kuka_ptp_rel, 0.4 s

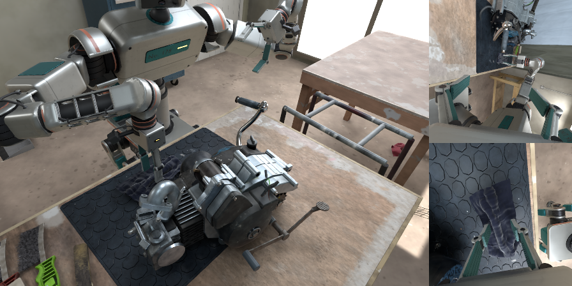R joints 110 61 -76 119 -131 126 102, 535 -328 34, 0 0 -100, -100 -3 0, 54. L joints 87 48 -26 122 -93 95 40, 500 126 259, 4 -86 -52, -11 -52 85, 144. Torso joints 130. Camera 1092 -624 654, -54 55 -64, 69 72 3

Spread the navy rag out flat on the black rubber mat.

R: PTP_REL {A1 -1.27, A2 -0.06, A3 -0.01, A4 -0.19, A5 -0.25, A6 -1.27, A7 0.52}
R: GRIP(93.8)
L: PTP_REL {A1 0.01, A2 -0.02, A3 -0.06, A4 -0.09, A5 -0.02, A6 0.01, A7 -0.07}
L: GRIP(144.0)
